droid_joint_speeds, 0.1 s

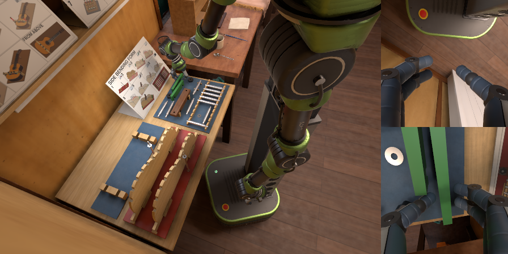R joints 58 16 53 -13 -99 -23, 282 -577 845, 10 -6 -99, 83 -55 12, 26, tips 0 -21 144, 12 21 146, -12 22 146. L joints -3 -17 40 2 -63 1, 35 220 661, 0 0 -100, -100 0 0, 34, tips 0 26 146, 12 -25 147, -12 -25 147. Torso joints 841. Base. Camera 300 500 1846, -2 -56 -83, -98 18 -10

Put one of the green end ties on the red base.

[0.00, 0.00, 0.00, 0.00, 0.00, 0.00, 0.89, 0.000, -0.143, 0.059, 0.000, 0.100, 0.034, 0.000, 0.106, 0.038, 0.00, 0.00, 0.00, 0.00, 0.00, 0.00, 0.73, 0.000, 0.000, 0.000, 0.000, 0.000, 0.000, 0.000, 0.000, 0.000, 0.000, 0.000, 0.000, 0.00]
